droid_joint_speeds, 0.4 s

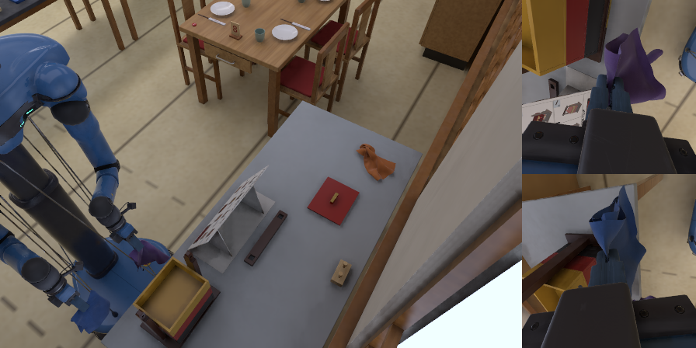R joints -2 -20 140 0 -94 91, 383 -210 223, 45 1 -90, -90 -2 -45, 3. L joints -38 -10 133 -16 -101 -57, 382 55 224, 44 1 -90, -90 -1 -44, 8. Torso joints 784. Base. Camera 1096 -182 1531, -32 48 -82, 83 55 0

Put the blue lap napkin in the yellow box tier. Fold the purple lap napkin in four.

[0.01, 0.00, 0.00, 0.01, 0.00, -0.01, 1.00, -0.01, 0.01, -0.01, 0.00, 0.00, 0.00, 0.96, 0.000, -0.002, -0.017, 0.000]
